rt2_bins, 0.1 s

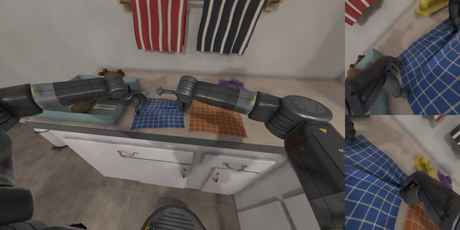R 557 35 14, 1 0 -100, 100 6 1, 0, tips 16 48 121, 18 60 125, 4 59 124, -12 54 122, -28 56 109. L 546 250 16, 3 0 -100, -100 6 -3, 69, tips 15 -3 124, 21 -87 125, 4 -87 125, -12 -87 122, -27 -89 109. Base. Head 8 42. Camera 93 13 424, 71 10 -70, 14 -99 0

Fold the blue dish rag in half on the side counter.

0 128 128 128 128 128 128 255 128 128 128 128 128 128 128 128 128 128 128 128 128 128 128 128 128 128 128 128 128 98 128 121 128 128 131 128 128 129 128 128 129 128 128 129 128 128 128 128 128 128
